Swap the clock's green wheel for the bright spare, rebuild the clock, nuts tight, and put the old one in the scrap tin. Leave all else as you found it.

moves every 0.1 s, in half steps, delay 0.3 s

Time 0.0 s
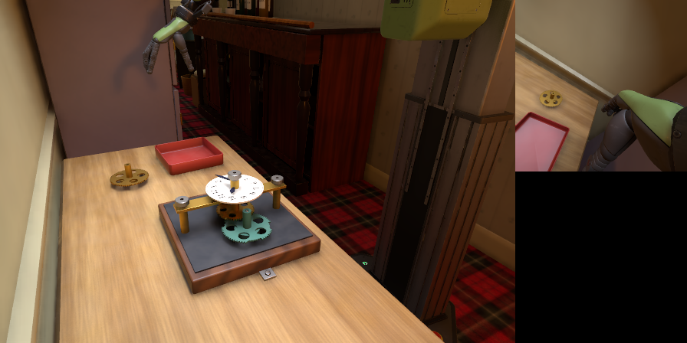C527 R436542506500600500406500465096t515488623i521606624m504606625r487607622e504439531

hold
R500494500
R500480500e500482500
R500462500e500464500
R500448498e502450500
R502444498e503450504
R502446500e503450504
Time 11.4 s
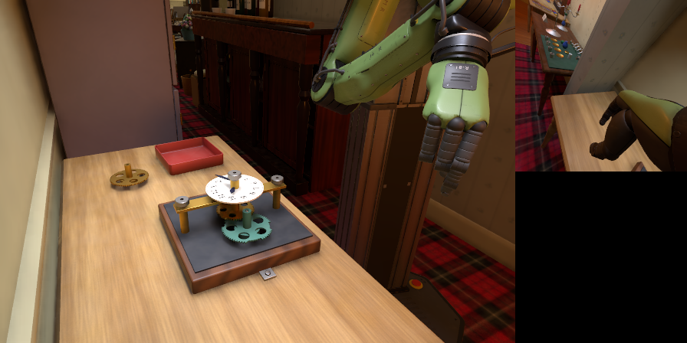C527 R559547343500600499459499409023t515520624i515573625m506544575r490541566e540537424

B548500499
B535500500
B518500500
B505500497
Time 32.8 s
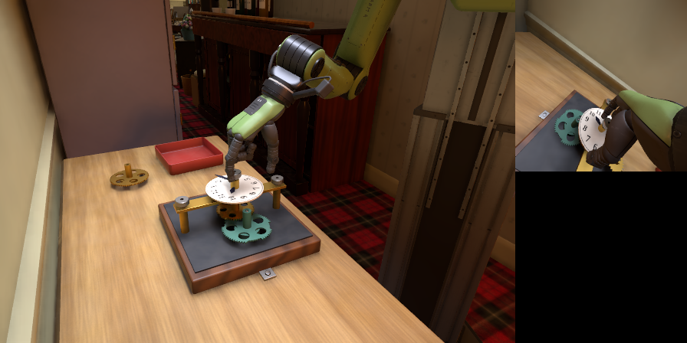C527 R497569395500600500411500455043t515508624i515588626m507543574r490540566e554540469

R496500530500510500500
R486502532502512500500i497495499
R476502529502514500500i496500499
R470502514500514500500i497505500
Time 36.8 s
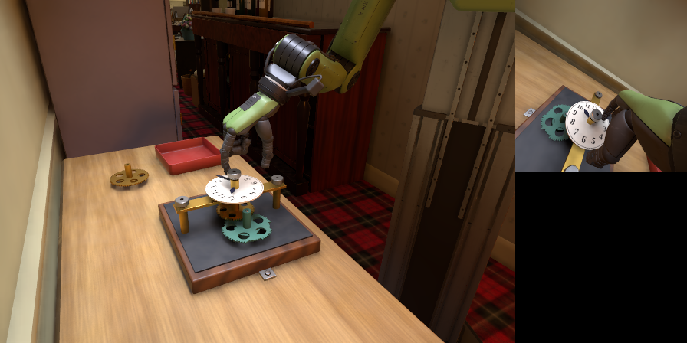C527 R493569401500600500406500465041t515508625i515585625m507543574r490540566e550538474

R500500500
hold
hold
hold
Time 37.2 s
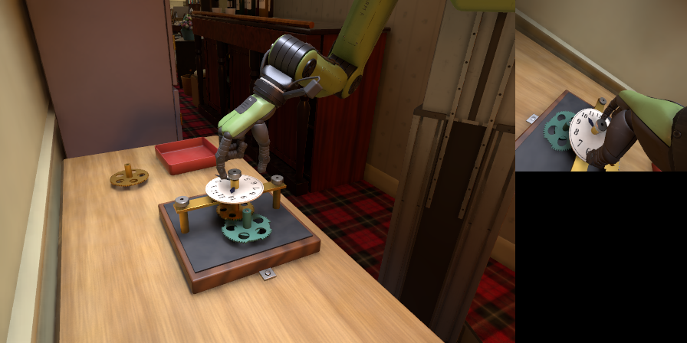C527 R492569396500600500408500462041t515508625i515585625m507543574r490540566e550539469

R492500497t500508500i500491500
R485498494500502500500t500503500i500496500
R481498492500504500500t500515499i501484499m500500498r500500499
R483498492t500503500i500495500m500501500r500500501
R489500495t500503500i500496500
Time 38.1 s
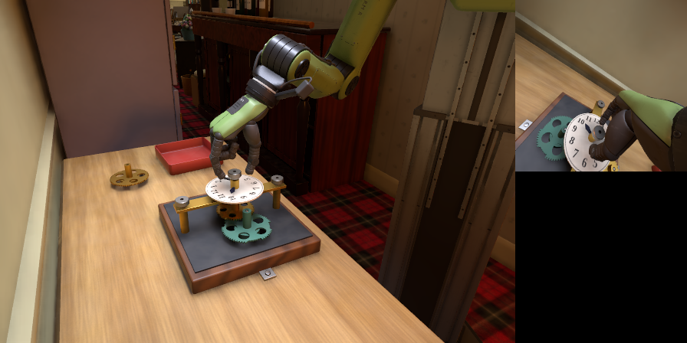C527 R488569395500600500407500464026t515518624i515573625m507544574r490540566e548539466

Rt499492501i498511502r500500501
R500500502i499504500
Rt500499500i500501500
hold
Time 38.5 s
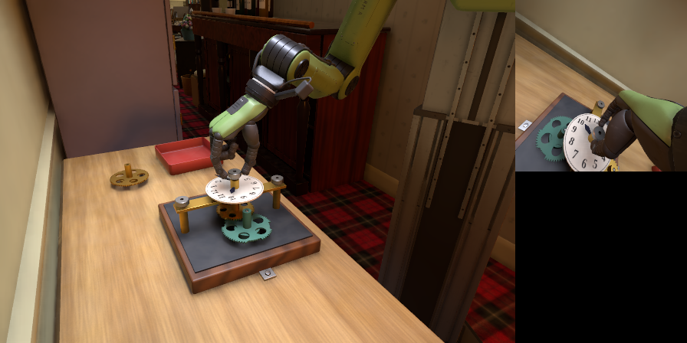C527 R488569395500600500407500464019t515523624i516570625m507544574r490540565e548539466

hold
Rt500505500i500496500
Ri500495500
Rt500505500i500495500
Rt500504500i500495500
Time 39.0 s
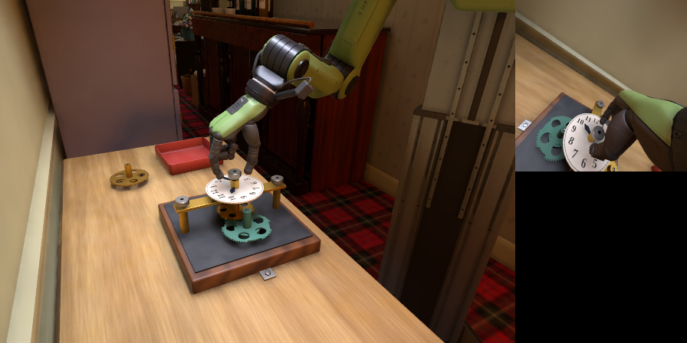C527 R488569395500600500407500464025t515519624i515575625m507544574r490540566e548539466

Rt500504500i500495500
Rt500504500i500495500
Rt500504500i500495500
Rt500504500i500495500
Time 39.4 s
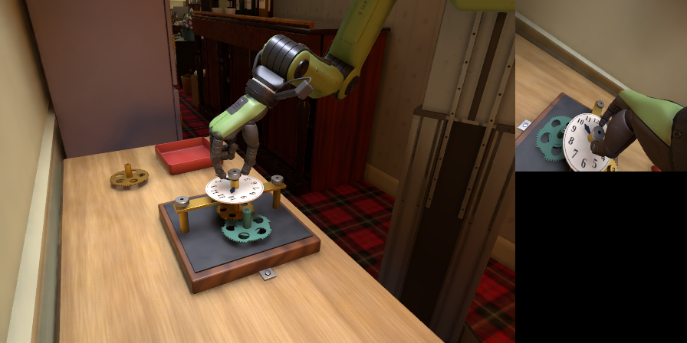C527 R488569395500600500407500464016t515525624i515568625m507544574r490540566e548539466

Rt500501500i500498500
Rt500506498i501494498m500500499r500500499
Rt501511497i502489496m500500497r500500497
Rt501514496i502486495
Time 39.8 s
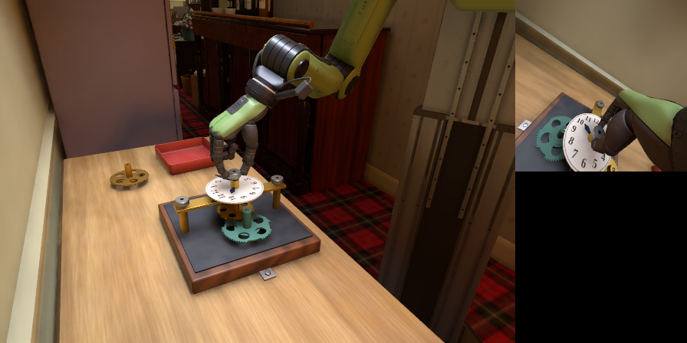C527 R488569395500600500407500464011t515528625i515565626m507544574r490540566e548539466

Rm500500497r500500497
Rt501514496m500500497r500500497
R502498500500502500500m500500497
R500486500m500500497r500500497
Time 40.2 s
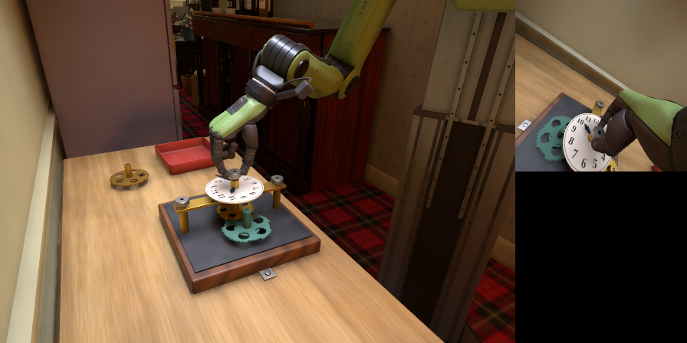C527 R488569395500600500407500464010t515529624i515563625m507544572r490540563e548539466

R500474498500504500500
R495468491500504500500m500500497r500501497
R488474482
R476494467500496500500
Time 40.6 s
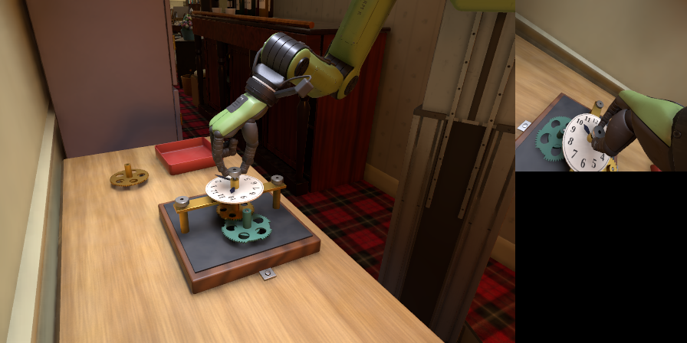C527 R488567395500600500407500465009t515529624i515563625m507544568r490540560e547539466

R466514453500492500500m500500497r500501498
R455526440500488500500
R450532431500488500500
R449534429500488500500
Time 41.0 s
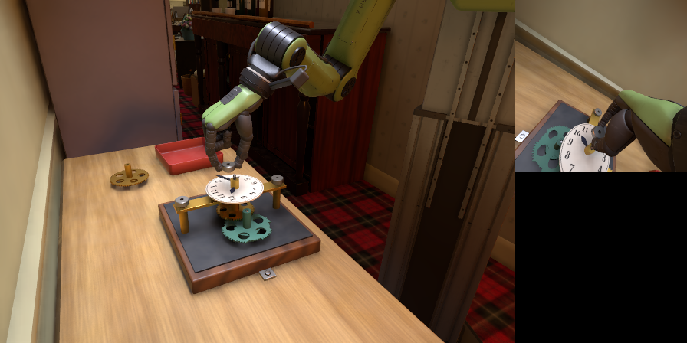C527 R484564390500600500407500464009t515529624i515563625m507544566r490541558e544539461

R452534433500488500500
R464540451500490502500
R476548471500492502500
R490556487500494502500
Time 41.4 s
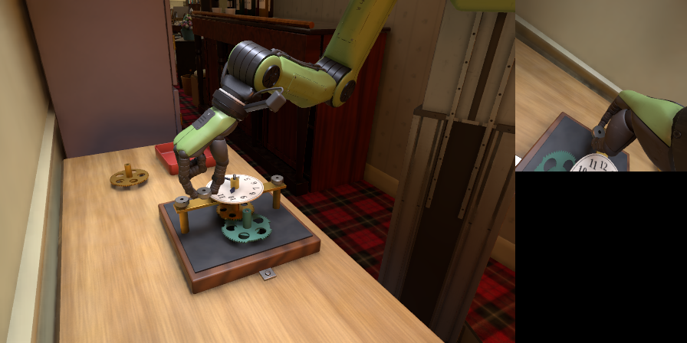C527 R474571376501600501410501456009t515529624i515563625m507544564r490542556e540539446

R497558496498496502500
R502558502500496500500
R502552502500496500500
R500540500
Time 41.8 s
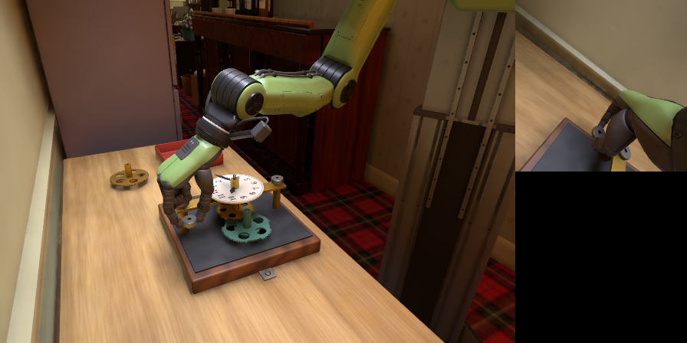C527 R470581370500600500413500451009t515529624i515563625m507544564r490542556e539537439

R500528500
R500512500
hold
hold
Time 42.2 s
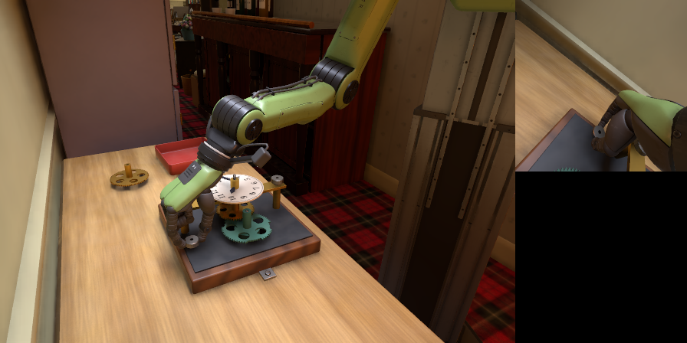C527 R470591371500600500414500450009t515529624i515563625m507544564r490542556e540538438

Rt500507498i501493498
R500500500t500501500i500499500
Rt500498500i500502500
Rt500497500i500503500
Rt500496500i500504500
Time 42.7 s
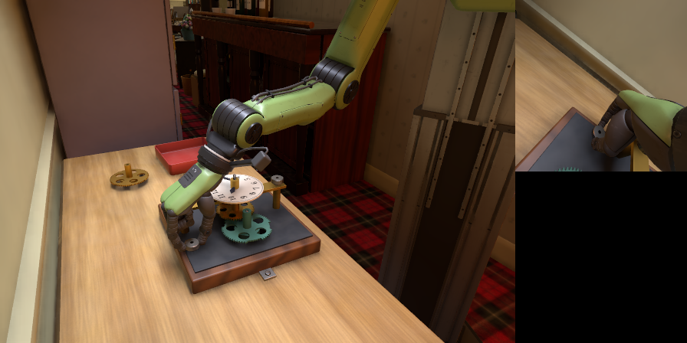C527 R470592371500600500414500450010t515529624i515564625m507544564r490542556e540538438

Rt500493500i500507500m500499503r500499502
Ri500507500m500500506r500499505
Rt500495500m500499507r500498506
Rm499500506r500499506
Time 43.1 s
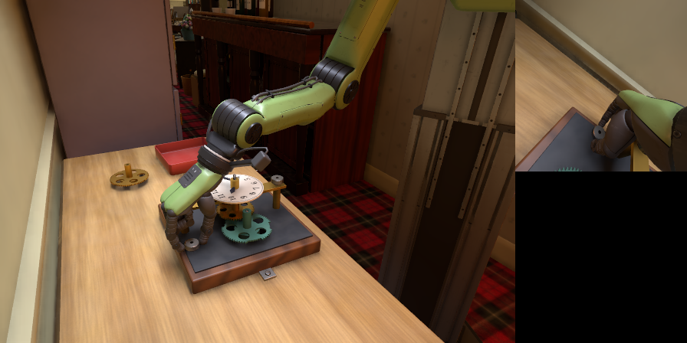C527 R470592371500600500414500450016t515525624i515568625m507544564r490542556e540538438

Rm499500505r500499505
hold
Rr500500502
Rm500500501
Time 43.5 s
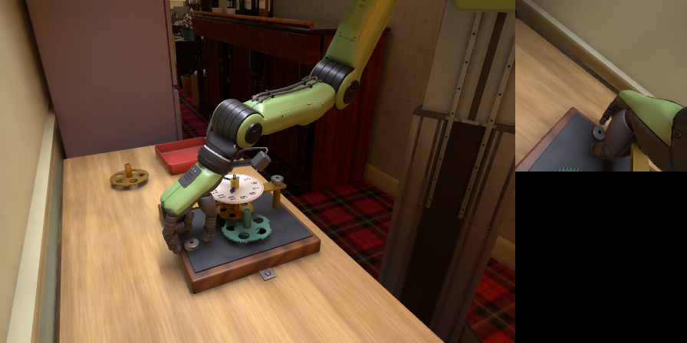C527 R470592371500600500414500450024t515520624i515574625m506543571r490540563e540538438

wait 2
R500488500t500503500i500498500
R500474500t500508499i500493499m500500498r500500499
R500458500500502500500t500503500i500498500m500501500r500500501
R502450500500504500500t500498500i500501500m500500501
R500444500500504500500r500500501
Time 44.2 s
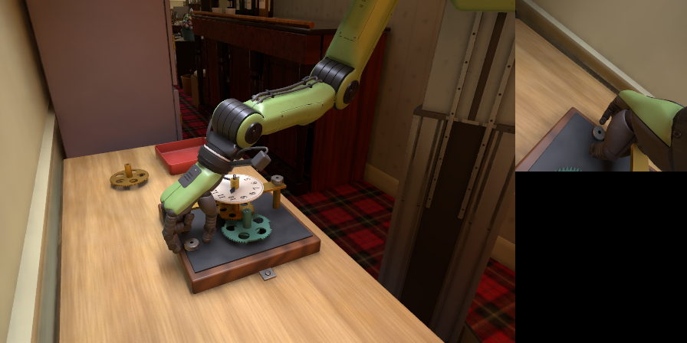C527 R470591371500600500414500450024t515520624i515574625m506543574r490540566e540538438

R502446502500504500500m500500501
R511450509498508500500
R524458521496512498500
R542466538493516495500
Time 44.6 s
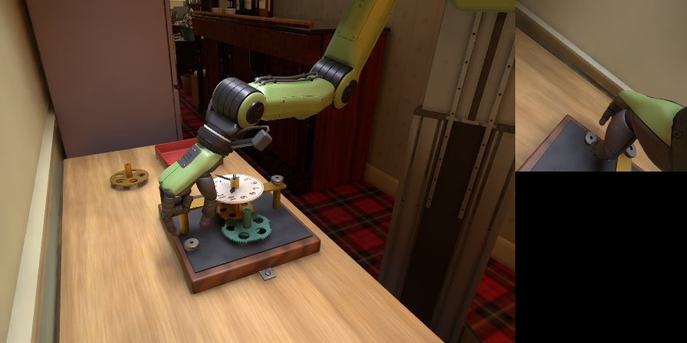C527 R470582371500600500413500452022t515521624i515573625m506543574r490540566e539538439

R556474551489520495500
R569476563487524494500
R574476568485524494500
R578480570485522494500
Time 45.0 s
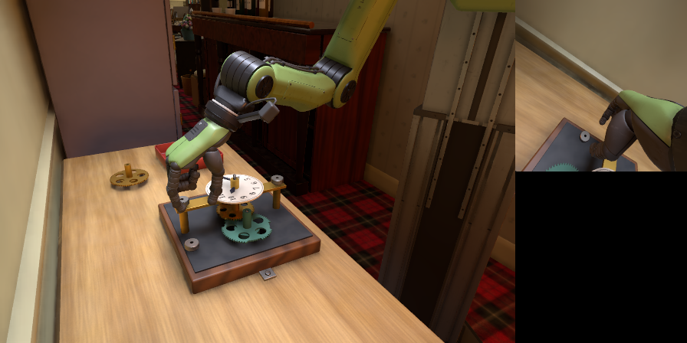C527 R474573375501600497409500458023t515520624i515573625m506543574r490540566e541539444

R578486570484520496500
R576496568484514496500
R574506566484510496500
R565518557486504496500
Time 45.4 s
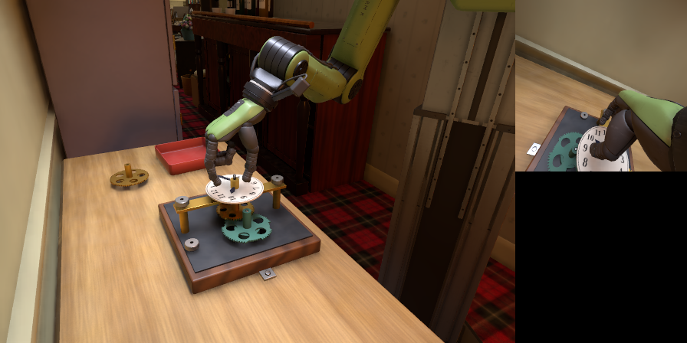C527 R489568388503599486403500474023t515520624i515573625m506543574r490540566e549540463

R553524545490498497500
R535534529494494497500
R520542517496494499500
R509542505498494500500
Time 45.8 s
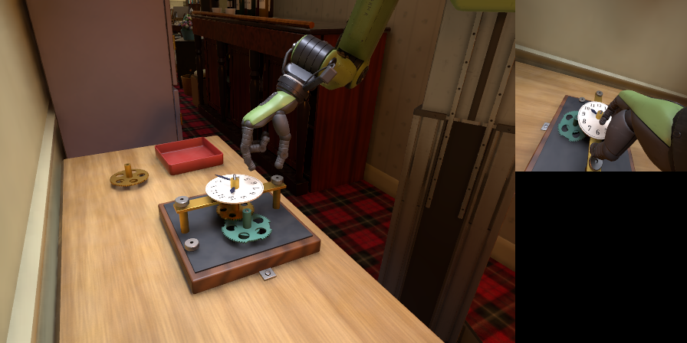C527 R504568402505597475402500482023t515520624i515573625m506543574r490540566e559535485

R504532501
R500518500500498500500
hold
hold
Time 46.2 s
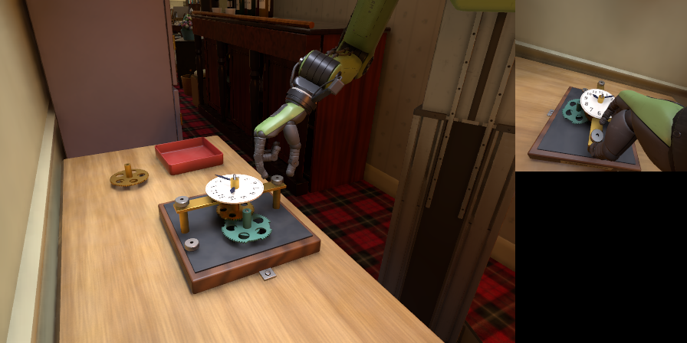C527 R509576406507596471403500478023t515520624i515573625m506543574r490540566e564532492

hold
Rt500505500i500496500
hold
hold
Rt500504500i500496500
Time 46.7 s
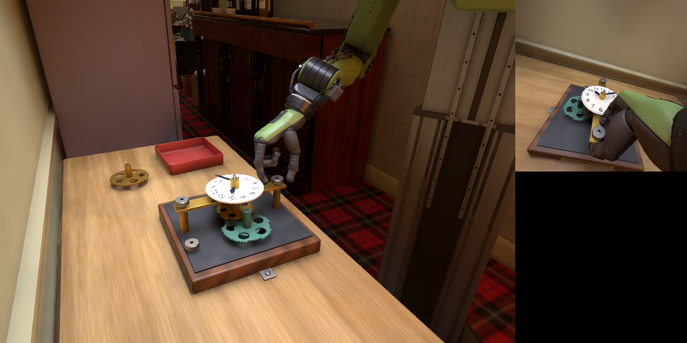C527 R509578406507596471403500477023t515520624i515573625m506543574r490540566e565532492

Rt500503500
Rt500503500i500496500
Rt500503500i500496500
Rt500503500
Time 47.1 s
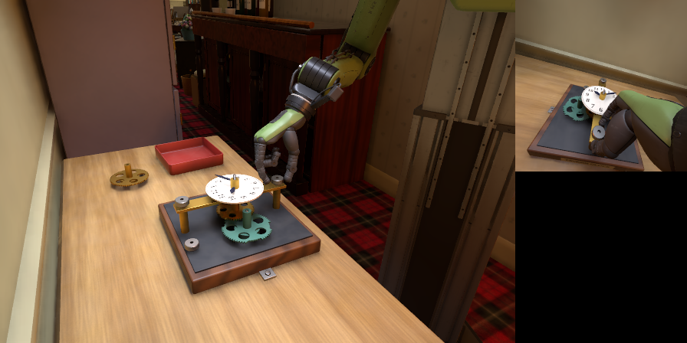C527 R509578406507596472403500477016t515525624i516569625m506543574r490540566e564532492

Rt500499500i500496500
Rt500507498i500493498r500500499
Rt502521493i503480493m500500497r500500497
Rt504534486i506468485
R502500498504496501500t504536484i507466483m500500497r500500497
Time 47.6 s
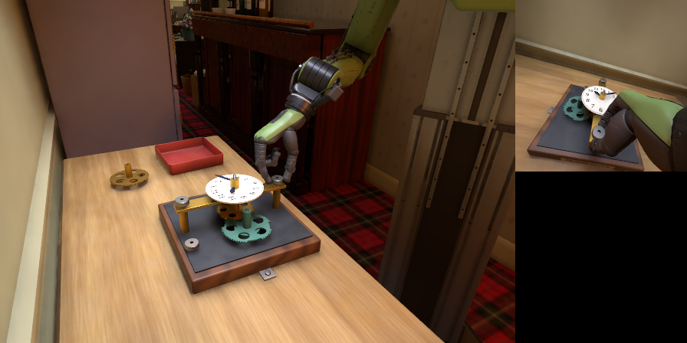C527 R509578406507596471403500477012t515527624i516565626m506543574r490540566e564532492

R502498496512490504500t504536483i507466482m500500497r500500497
R501498494521482507500t504536483m500500497
R501498494525474509500m500500497r500500497
R503498492529466512500m500500497r500500497
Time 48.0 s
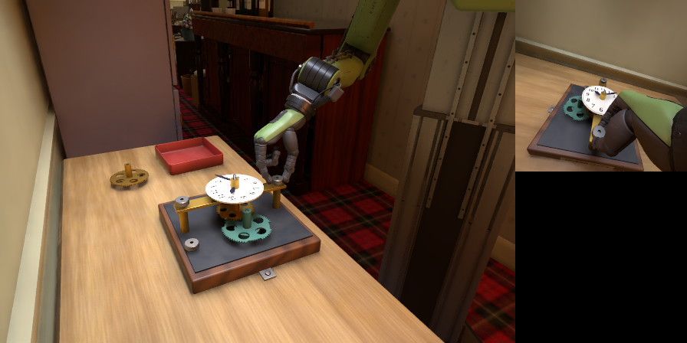C527 R509578406507596474403500475008t516531624i515563625m506544571r490540563e565532491

R503498492528460514500
R503500492528456516500m500500497r500501497
R505500495526454517500
R505500495524456517500m500500497
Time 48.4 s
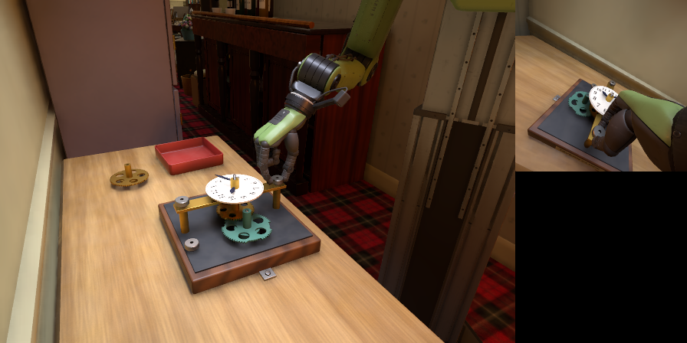C527 R509578405503600493410500456008t515531624i515563625m506544568r490540559e565535486

R504500497520460517500r500501499
R504500497514466516500
R504500499510472513500m500501499r500502499
R504500499507482509500
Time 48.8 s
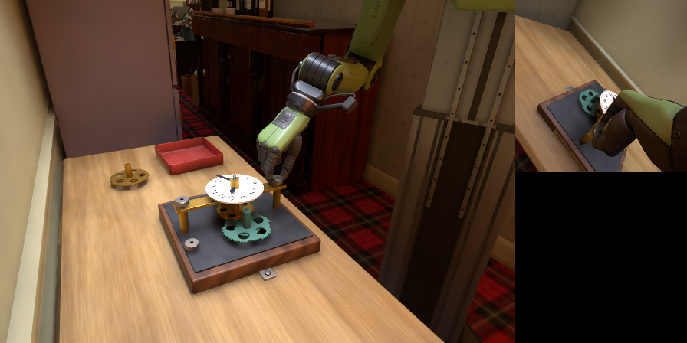C527 R509578405491599510428500430008t515530624i515563625m506544564r490541557e566537482

hold
hold
R500500500500500500500
hold
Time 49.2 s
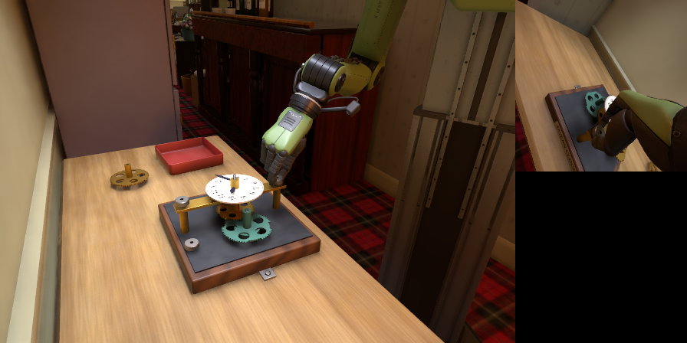C527 R509578405481597514441500419008t515531624i515563625m506545563r490543556e568537482

R495498505500502500500t502519494i503481494
R488496515500506500500t499500500i500499500
R486496516500508500500t499498500i500501500
Rt498497500i500502500
R497500506499508496500t499496500i500503500
R502500498493520491500t500491500i500509500m500500502r500499502
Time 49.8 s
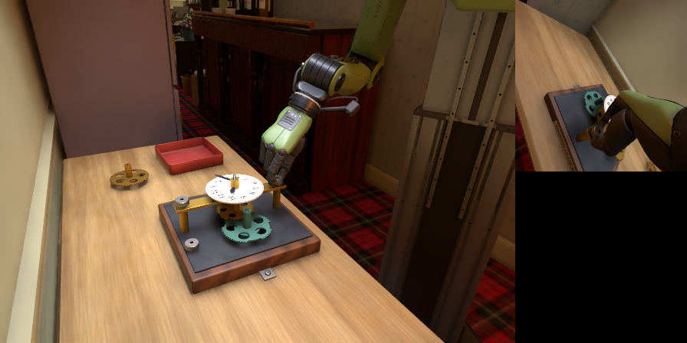C527 R508578406481597514440500420009t517530624i515564625m506545563r490543556e567537483

R505498495486530486500t500484500i500517500m500500504r500498506
R507498495484532484500t500482500i500518500m500500506r500497507
R508498499484532486500i500512500m500500506r500498506
R508500499482530486500i500506500m500500506r500499505
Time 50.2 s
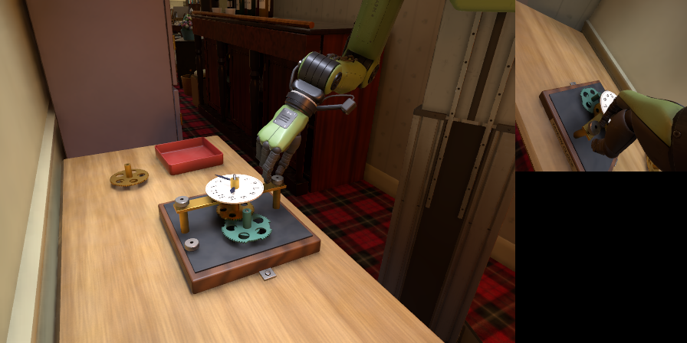C527 R507577407485598513434500425015t515526624i515568625m506545563r490543556e565536484

R508500499485522490500i499505500m500499505
R508500501493510495500i499504500
R506500503i500503500
R505500505i500501500m500500501
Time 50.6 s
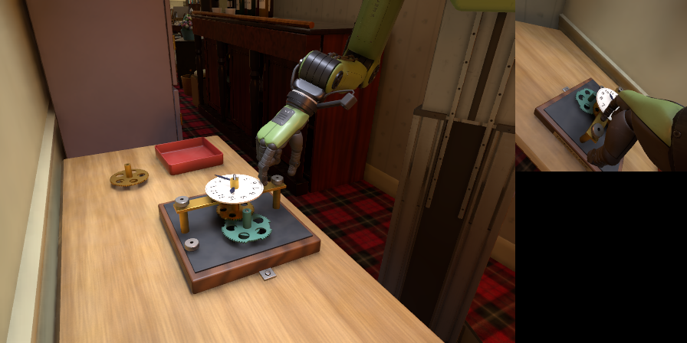C527 R510577406498600503419500442040t515509624i515583625m506545571r490540564e566536484

R505500505i500499500
R506500503
R509500505500498500500
R517500510500496500500
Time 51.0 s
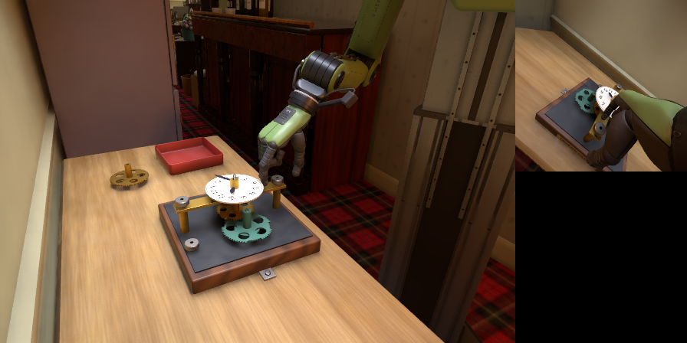C527 R511577407500600500416500446043t515508624i515587625m506544574r490540566e566535486

R521500509500494500500
R523498497500492500500
R523500491500492500500i501496500
R527500495500492500500i501494501
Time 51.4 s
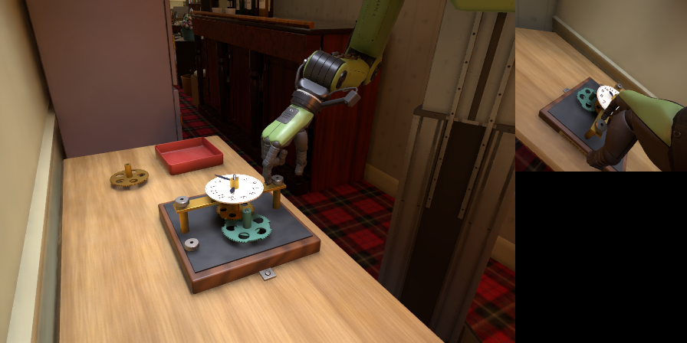C527 R513577408500600500417500445042t515508624i515586625m506544574r490540566e568535488

R526500505502494500500i501493501
R522500517502496500500i500492501
R513502524500500500500i500494500
R502502531500504500500
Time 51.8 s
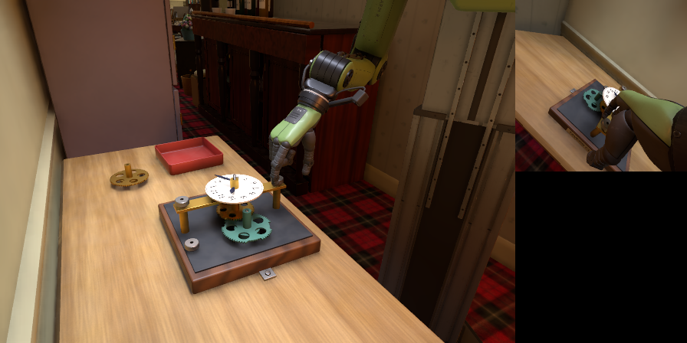C527 R517577407500600500420500440044t515508624i515590625m506544574r490540566e572535487

R490502531500506500500i498496499
R480502528500508500500
R474502517500510500500i497503500
R473500505502510498500i498505500
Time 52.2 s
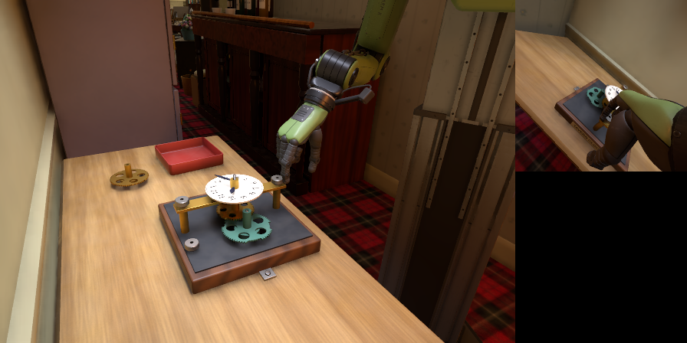C527 R520577411500600500421500439040t515508624i518582626m506544574r490540566e573532492

R475500493502508500500i499505500
R480500481500506500500i500507500
R489500476500502500500i500505500
R498498471500496500500i501505500
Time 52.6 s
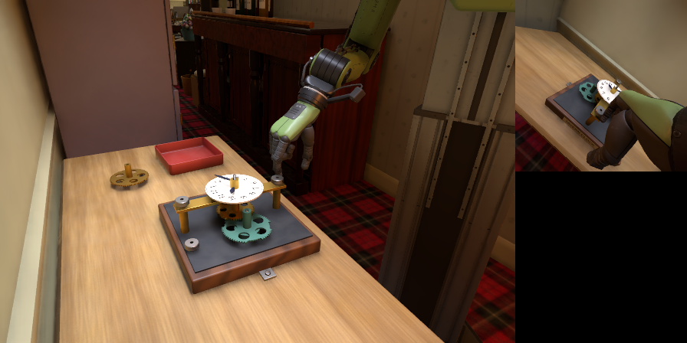C527 R516577415500600500417500444039t515508624i514579625m506544574r490540566e568529496

R508498471500492500500i502503500
R518498472500490500500
R526500483500490500500i503498501
R529500496500490500500i502496501
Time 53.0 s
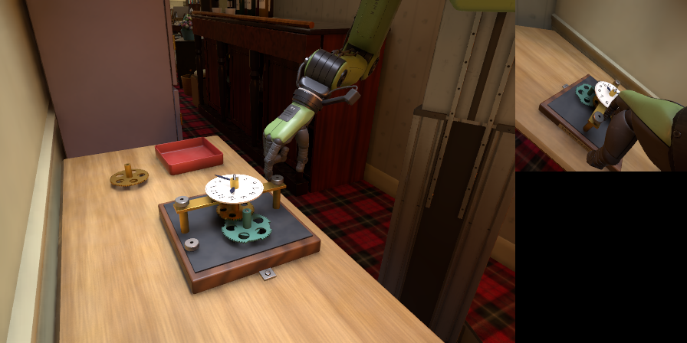C527 R513577411500600500416500445043t515508624i513587625m506544574r490540566e567533491

R525500507i501496501
R520500515500496500500i500494500
R511500522500500500500
R502502529500504500500i499494500
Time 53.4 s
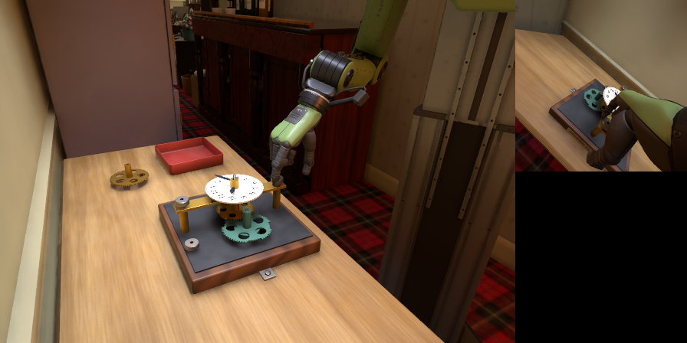C527 R517577407500600500420500440044t515508624i516590625m506544574r490540566e572535487

R492502529500506500500i498495500
R482502530500510500500i497495500
R471502524500512500500i496499500
R466500510500510500500i496503499
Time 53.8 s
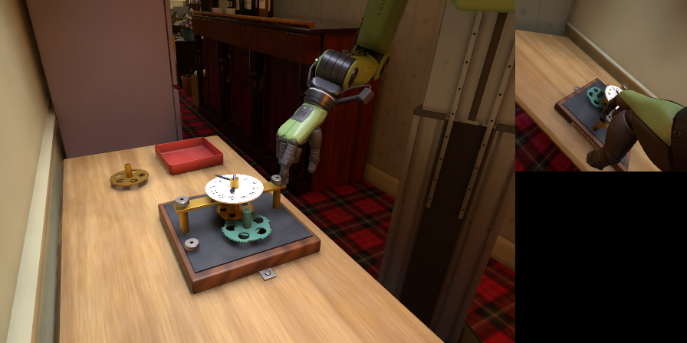C527 R520577410500600500421500439043t515508624i520587626m506544574r490540566e573532492

R471500492502508500500i496505499
R478500479i497506499
R489498474i499505500
R498498471500498500500i500506500
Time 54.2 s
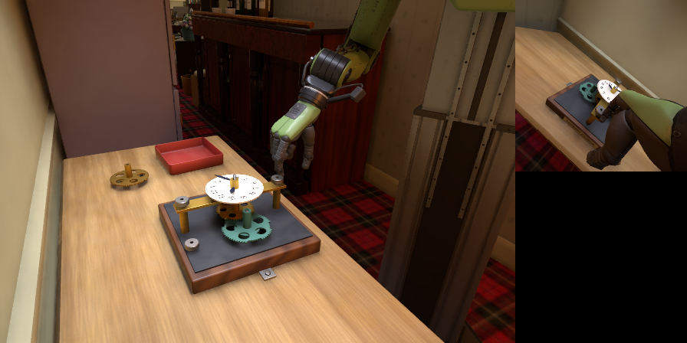C527 R516577415500600499417500444038t515508624i516579626m506544574r490540566e568529496

R508498471498494500500i501504500
R517498474500490500500i502501500
R524498483500490500500i503498501
R527500493500490500500i503495501
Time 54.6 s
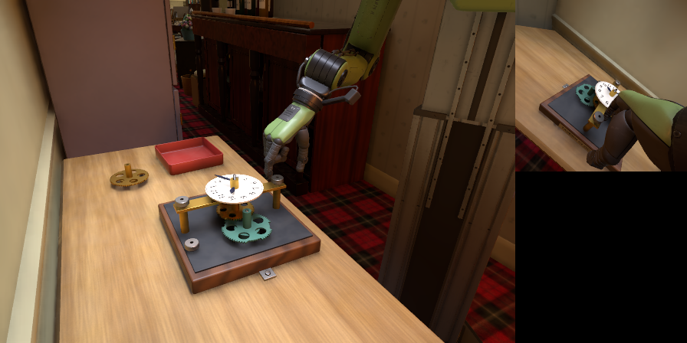C527 R514577411500600500416500445043t515508624i512587625m506544574r490540566e567533491

R525502507i502495501
R520502517500496500500i501494501
R511500524i500494500
R502500529500502500500
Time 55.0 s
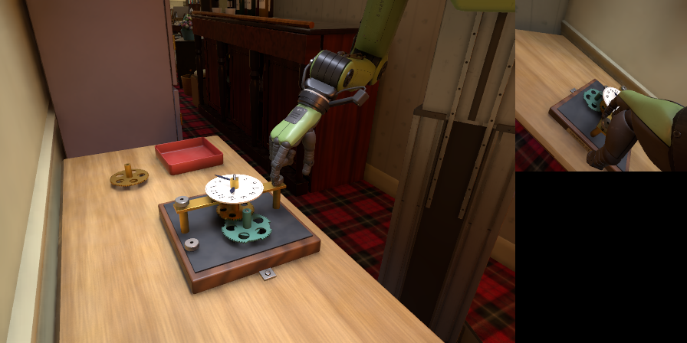C527 R517577407500600500420500440044t515508624i515590625m506544574r490540566e572535487

R500500530i498494500
R505502527
R497500522i496499500
R484498518500508500500i498502500
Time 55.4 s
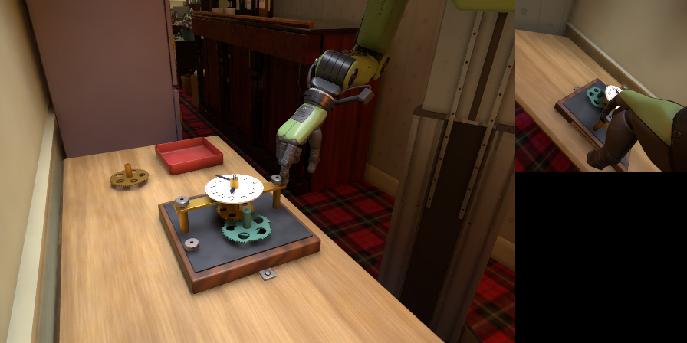C527 R520577410500600500421500438042t515508624i519586626m506544574r490540566e573532492

R472498511500512500500i499503500
R466500500500512500500
R463500487500510500500
R469500476500508500500
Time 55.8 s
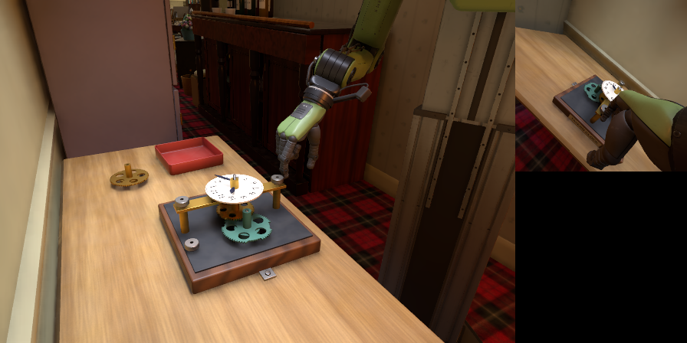C527 R520577416500600500420500441040t515508624i515582626m506544574r490540566e571528498

R480500465
R493498463500496500500
R502498470
R504500486500496500500
